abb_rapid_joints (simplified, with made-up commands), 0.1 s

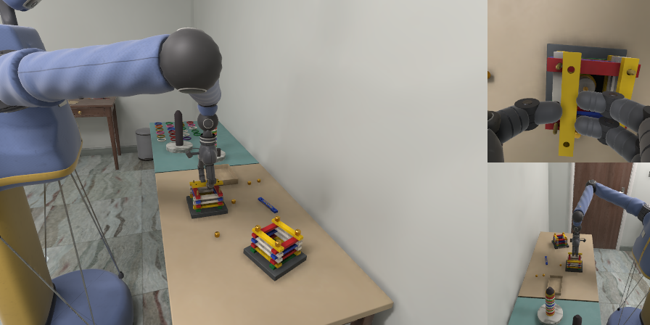R joints 105 45 -116 123 -72 1 79, 629 -234 121, 0 0 -100, 6 100 0, 14, tips 0 -19 158, 15 17 159, -15 18 159. Torso joints 674. Base. Camera 355 -1170 644, 38 84 -40, 92 -39 5
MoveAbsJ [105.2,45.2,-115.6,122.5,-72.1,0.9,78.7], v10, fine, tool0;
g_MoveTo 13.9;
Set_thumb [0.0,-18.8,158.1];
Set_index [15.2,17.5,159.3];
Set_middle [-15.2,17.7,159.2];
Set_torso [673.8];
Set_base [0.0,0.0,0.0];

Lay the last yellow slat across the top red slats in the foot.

MoveAbsJ [105.0,46.6,-115.9,122.4,-72.2,0.6,77.6], v100, fine, tool0;
g_MoveTo 0.0;
Set_thumb [0.0,-15.9,156.4];
Set_index [15.2,14.1,158.1];
Set_middle [-15.2,14.8,158.2];
